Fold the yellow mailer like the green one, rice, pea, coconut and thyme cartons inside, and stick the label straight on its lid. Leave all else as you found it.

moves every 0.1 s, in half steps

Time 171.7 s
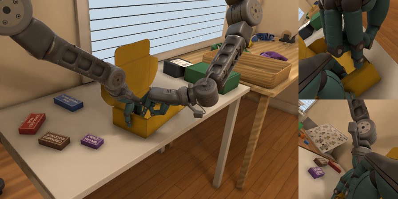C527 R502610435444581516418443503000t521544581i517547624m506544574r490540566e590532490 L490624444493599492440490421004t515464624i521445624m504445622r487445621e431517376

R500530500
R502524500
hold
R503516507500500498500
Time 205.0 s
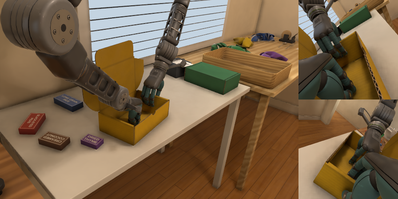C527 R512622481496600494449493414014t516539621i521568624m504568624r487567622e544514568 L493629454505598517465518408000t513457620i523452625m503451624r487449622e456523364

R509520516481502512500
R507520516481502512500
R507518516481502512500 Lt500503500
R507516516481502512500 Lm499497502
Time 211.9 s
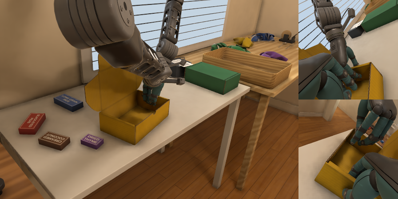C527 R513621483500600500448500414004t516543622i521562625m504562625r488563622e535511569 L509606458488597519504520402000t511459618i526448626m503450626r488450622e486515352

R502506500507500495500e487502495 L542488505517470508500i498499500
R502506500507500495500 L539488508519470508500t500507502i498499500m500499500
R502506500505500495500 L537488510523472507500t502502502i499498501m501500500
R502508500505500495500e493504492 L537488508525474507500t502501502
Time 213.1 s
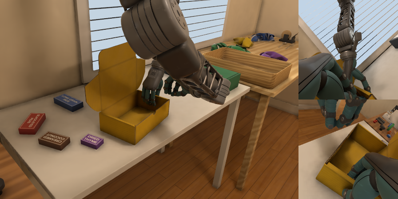C527 R513621483506599510449511415005t516542622i521561625m504562624r488562622e530511567 L527599462458578546539561431000t513462621i522456623m504453624r488450622e506522368

Lt501504501
Lt504502501i502492503m500498501
Lt525489498i504466505m499488505r499493502
Lt544472486i506434497m498448507r497469505
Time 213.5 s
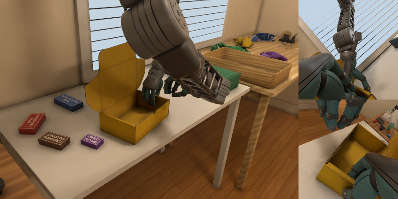C527 R513621483506599510449512415005t516542622i521561625m504562624r488562622e530511567 L527599462458579546539561431002t521463623i523444627m504448626r487448622e506522368

Lt545457471i506416474m500420493r495437497
Lt524450460i502438471m501420476r496427482
Lt499456463i499468477m502451475r499445477
Lt493474477i498489490m501480486r500472482
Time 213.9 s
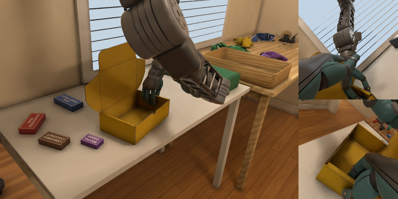C527 R513621483506599510449512415005t516542622i521562625m504562624r488562622e530511567 L527599462458579546539561431033t566408583i527364605m504357612r482370611e506522368

Lt495490489i498499499m501496497
Lt499506504i493522517m500522513r501506504
Lt494522514i490556527m499568515r502543518
Lt483536515i493577520m501595482r505586499
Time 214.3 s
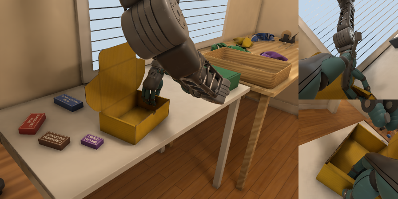C527 R513621483506599510449512415005t516542622i521562625m504562624r488562622e530511567 L527599462458579546539561431008t558406581i519384620m504382624r483376613e506522368

Lt470544503i498566505m502574454r506584461
Lt471535494m503533458r506550450
Lt482522495i501514497
Lt490510496i500504499m500502493
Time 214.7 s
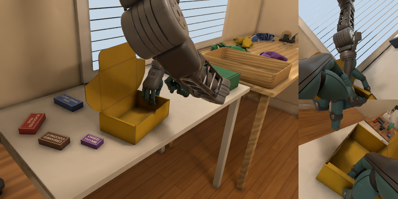C527 R513621483506599510449512415005t516542622i521562625m504562624r488562622e530511567 L527599462458579546539561431000t526451583i517449625m506456579r490460573e506522368

Lt496504498i500503499m500500495r500500494
Rt503519490i499489496m500499500 L495510513t497502498
L483528539
L476540554i500501500
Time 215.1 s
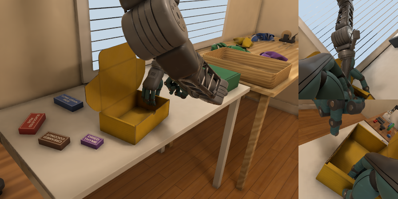C527 R513622483506599510449512415005t516542622i521562625m504563624r488562622e530511567 L526602465459579546539561431000t521455580i517452624m506456575r490460567e506524371

L476544552
L485534533
L494516517
hold
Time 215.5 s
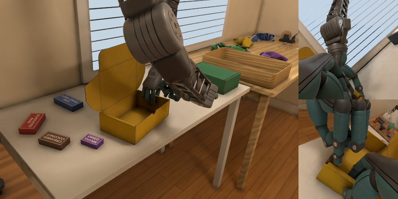C527 R513622483506599510449512415005t516542621i521562625m504563624r488562622e530511567 L522608473458579546539561431000t521455580i517452624m506456574r490460567e506529378

hold
hold
L502506498
L505514497
L503518497
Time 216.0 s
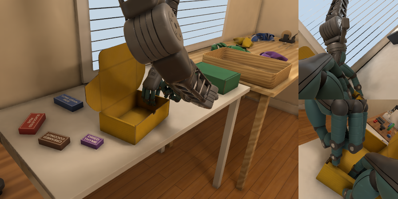C527 R513622483506599510449512415005t516542621i521562625m504563624r488562622e530511567 L522610473459579546539561431000t521455580i517453624m506456574r490460567e506529379

L499516494
L497510493
hold
hold
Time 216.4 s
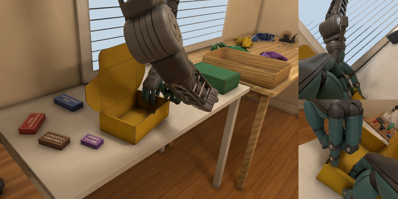C527 R513622483506599510449512415005t516543621i521562625m504563624r488562622e530511567 L523611472459578546539561431000t521455580i517451625m506456574r490460567e506529380

L501500504
L502496509
L501504504
L498516498
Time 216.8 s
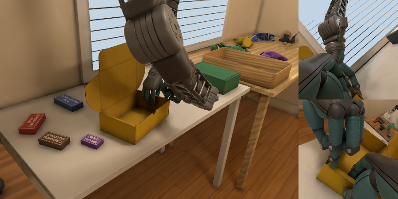C527 R513622483506599510449512415005t516542621i521562625m504563624r488562622e530511567 L523611473458579546539561431000t521455580i517452625m506456574r490460567e506529380

L497516497
hold
L496512499i501504499
hold
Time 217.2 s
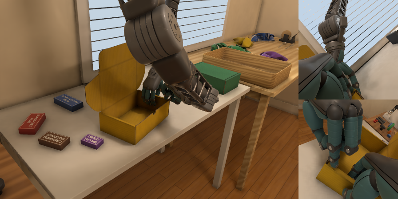C527 R513622483506599510449512415005t516543621i521562625m504563625r488562622e530511567 L523611473459578546539561431000t521455580i517450625m506456574r490460567e506530380

Rt503523489i499487496m501497500r500497499 Li501505498
Rt505531481i499481493m501494498r500496499
Rt505532480m500493498 L496514499
R502506498t505532480i499480492m500493498 L495522497
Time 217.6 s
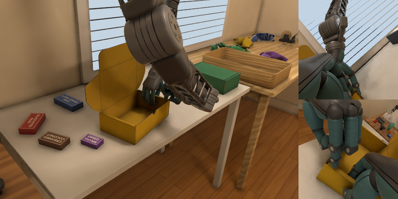C527 R513622483506599510449512415004t516543621i521562625m505563625r488562622e530511567 L523611473458578547539562431000t521455580i517449625m506456574r490460567e506530381

R500508498r500496499e511510496 L493528494i501506498
L491528496496500501500
hold
Li502511497
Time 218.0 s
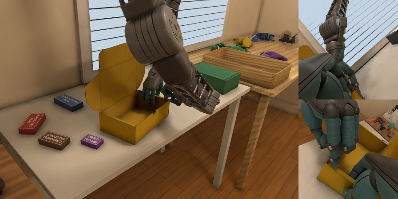C527 R513622483506599510449512415004t515543621i519562625m504562625r487562622e532511567 L524612472458578547538562432000t521455580i516445626m506456574r490460567e506530381

Li502512496
hold
R500506498 L487526501i502513496
L486530499i502514496
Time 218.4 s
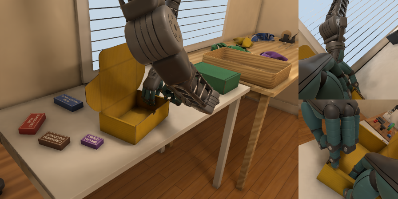C527 R513622483506599510449512415004t515543621i519562625m504563625r487562622e532511567 L524612472458577547538562432000t521455580i516445627m506456574r490460567e506530381

L486532497i503515495
Li503516495
Li503518494
Li503520493
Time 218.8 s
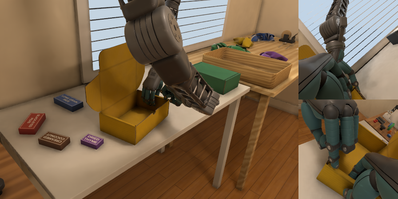C527 R513622483506599510449512415004t515543621i519562625m504563625r487562622e532511567 L523612472458577548538563432000t521455580i516444627m506456574r490460567e506530382

hold
Li504521493
Rt507532480i501481493r500495498 Li504522492
L490520498i504524491
L498492500i505525490e508490483
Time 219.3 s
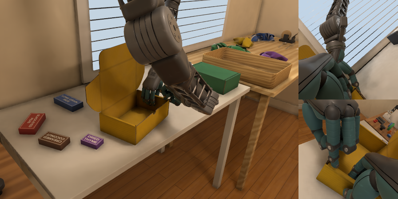C527 R512622483506599510449512415004t515543621i520562625m504563625r487562622e532512567 L523612472457577548538563432000t521455580i516448626m506456574r490460567e506530381

L506470501i505524489
L510474500i504519490
Li500499500
Li499493503
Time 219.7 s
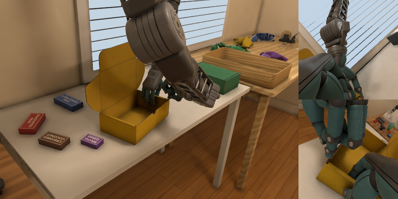C527 R512622483506599510449512415004t516543621i521562625m505563625r487562622e532512567 L523608473458579545539561431000t521457581i519464619m506456574r490460567e507528378

L500500498i499492504
Li498492504
L500500498
L500484482498504498500
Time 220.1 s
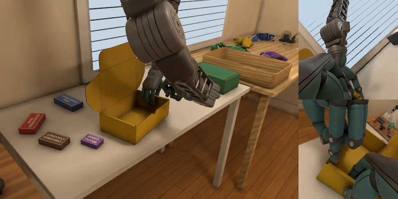C527 R512622483506599510449512415004t516543621i521562625m505563625r487562622e532511567 L523608473458579545539561431000t521456580i517454624m506456574r490460567e507528377

L497464458495508497500
L484464441486516497500
Rt506531481r501495499 L468476442482522496500
Rt505529482i499482493 L457486446481528494500
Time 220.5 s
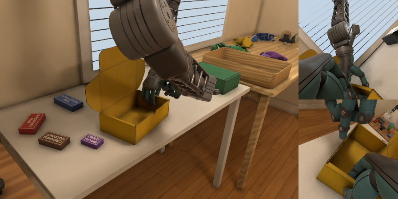C527 R512622483506599510449512415004t516543621i521562625m505563625r487562622e532512567 L520601463465583542532553422000t521456580i517454624m506456574r490460567e499521363

R501506494t505528484i499483494e509510496 L455488445479528493500
R499508494t504522489i500487496m500496499r500496499e511512494 L455488443479528493500e436450435
R500506492t503516493i500491498m500498500r500497499e511512494 L457488444481528494500e437448443
R498506491t501508497i500496499m500499500r500499500e510510494 L455488445480530496500
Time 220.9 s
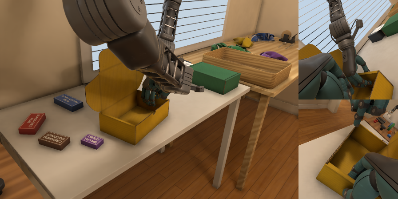C527 R512622482506599510449512415005t516542622i520562625m504563625r487562622e533513567 L511599451477591535517539410000t521456580i517454624m506456574r490460567e485511349

Rt500501500i499500500m500500499r500501500e510512494 L455488445478530495500
R497508493t500499500i500503500m500502500r500503500 L455488445479528493500
R497506493t500502499i500501500m500501500r500501500e511510494 L455488445479528493500
R497502493t500500499i500502500m500503500r500502500e513510495 L454488447479528493500e416450484
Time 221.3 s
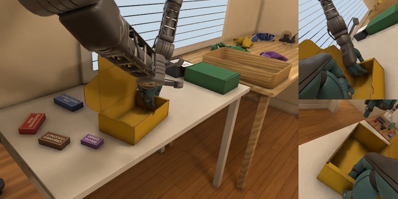C527 R512622481506599510449512415009t515540622i520564625m504564625r487564622e535514566 L502597439488596524498524403000t521456580i517454624m506456574r490460567e471500341

R499502496t500499499i500502500r500502500e513508497 L456488448479528493500e403454493
R497502495t500485501i500510500m500509500r500509500e511508496 L454490447478528495500
R497500495t500486502i501505500m500501500r500503499e511506496 L455490445478528495500
R499500496t500484502i501508500m500506500r500508499 L457490446479528493500
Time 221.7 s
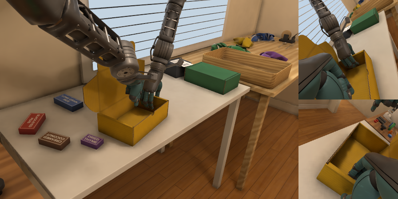C527 R512623480506599510449512415026t515529623i520571625m504570625r487570622e538516565 L493595427495599511478510403000t521456580i517454624m506456574r490460567e450490341

R497500497i501503500 L456490448479528493500
L468494460484518497500
Rr500501500 L486498481492508498500
L501500496
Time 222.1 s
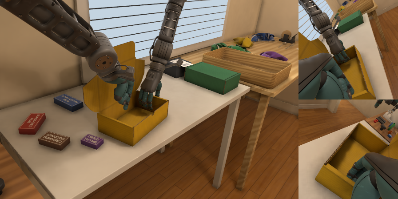C527 R511623480506599510449512415038t515521624i521574625m504574625r487575621e538516565 L486593419499600501465500406000t521456580i517454624m506456574r490460567e436482345

hold
hold
Lt500500504i499493502m500500502
Lt499504522i498481504m499500514r500501507
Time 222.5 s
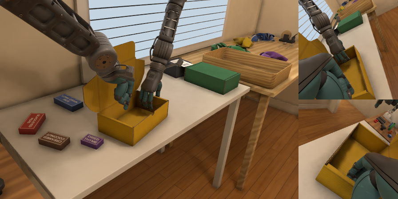C527 R511623480506599510449512415038t515521624i521574625m504574625r487574621e538516565 L486593419499600500465500407000t521456581i517453624m506456575r490460567e436482345

Lt496524541i500458504m498482538r499498528
Lt495547538i503450500m498451546r498469551
Lt496548520i502462497m499442532r497442545
Lt498532503i504484497m500457511r499443524
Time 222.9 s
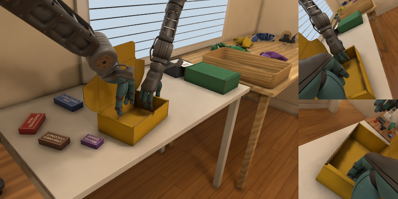C527 R511623480506599510449512415038t515521624i521574625m504574625r487574621e538516565 L486593419499600500465500406073t516497626i518404627m504414625r488432619e436482345

Lt499515497i503491497m500481500r500464504
Lm500493499r500484498
Lt500503499m500497500r500492498
Rt500501500i500499500r500497500 Li500499500
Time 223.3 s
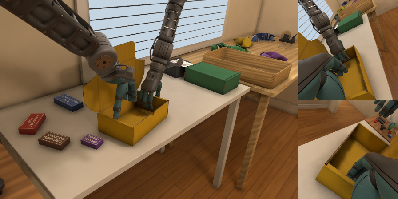C527 R511623480506599510449512415038t515521624i521574625m504574625r487574621e538516565 L486593419499600500465500406096t515511623i521395624m504394625r488395622e436482345

Rt501508499i500496499m500498499
R500500498500502502500t500504500i500495500m500495500r500495500 Li500499500
R500500498498502502500
Rt499501501i500497501m500496501r500495500
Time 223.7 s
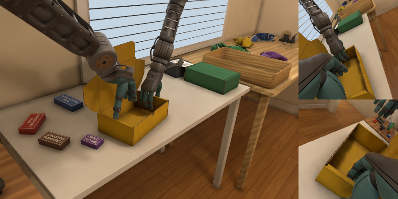C527 R511623479506599510448511415029t515525624i521570625m504570625r487570621e539516565 L486593419499600500465500406096t515512623i521394624m504393625r488393621e436482345

R498500502498500502500i500496500m500496500 Li500501500
R498500500t500503500i500495500m500495500r500495500
Rt500504500i500495500m500495500
R500500498498500502500t500504500i500495500m500495500r500495500
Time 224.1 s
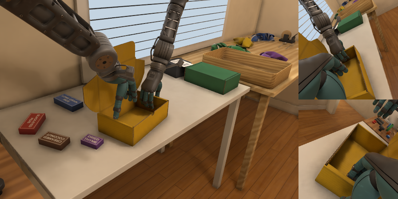C527 R511623479505599509448510415021t515528624i521564625m504564625r487564622e539516565 L486593419499600500465500406096t515513623i521395624m504393625r488393621e436482345

R500500498t500504500i500495500m500496500
Rt500504500i500494500m500495500r500495500
R498500498498500502500t500504500
Rt500504500i500494500m500495500r500495500
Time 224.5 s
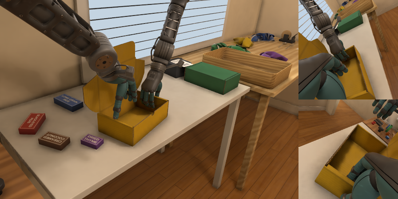C527 R511623479504600507448508415011t515532624i521558626m504558625r487559622e541517565 L486593419499600500465500406096t515513623i521395624m504393625r488393621e436482345

Rt500499500i500494500m500495500r500495500
Rt500499500i500499500m500495500r500495500
Rt500505499i500497499m500499499r500494500
R509500508500502500500t501516495i499494497m500499498
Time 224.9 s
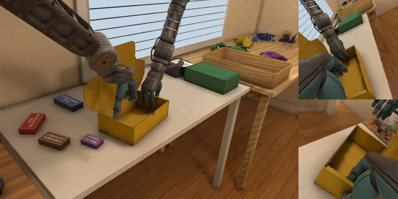C527 R511623479504600506448508415008t515531625i521555626m504554626r487553622e541517565 L486593419499600500465500406096t515513623i521395624m504393625r488393621e436482345

R522500529500506500500t502524492i499488495m500497498r501497499
R539500547500510500500t503524491i499487495m500494497r501494498
R545500557500510500500
R545500555500510500500i499486494r501495498
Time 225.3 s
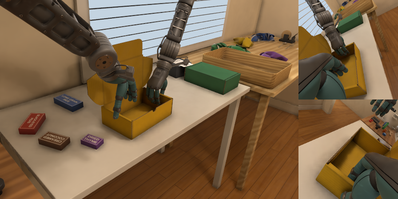C527 R518622487504600506443508418004t516535624i521554626m504554625r487551622e552514569 L486593419499600500465500406096t515513623i521395624m504393625r488393621e436482345

R542500554500510502500
R537502545500508500500t501522492r501496498
R521500525500504500500
R505500507
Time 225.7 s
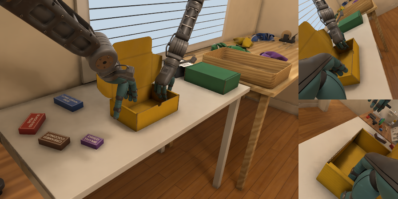C527 R525622496504600506439507421004t516535624i521554626m504553624r487551622e563510572 L486593419499600500465500406096t515513623i521395624m504393625r488393621e436482345

hold
hold
hold
hold
hold
hold
Rt500522491m500496498
hold
hold
hold
hold
hold
hold
hold
hold
hold
hold
hold
Rt499522492m500497499r501495498
hold
hold
hold
hold
hold
hold
hold
hold
hold
hold
hold
hold
Rt498522491
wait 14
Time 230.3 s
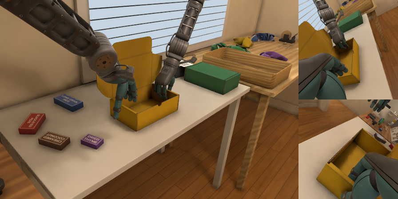C527 R525622496504600506439507421004t515535624i521554626m504554625r487551622e564510572 L486593419499600500465500406096t515513623i521395624m504393625r488393621e436482345

Rt498516494i500490496m501498499r501496498 L465508519507502504500t500490501i500510501m500507500r500508500
Rt499505499i500497499m500499500r500499499 L430518540517506508500m500512500r500512500
Rt500499500i500501500m500501500r500501500 L412522548518508510500t500492501i500508501r500506500
Rt500497500i499503500m499504500r500504500 L413520545516508510500t500496500r500505500
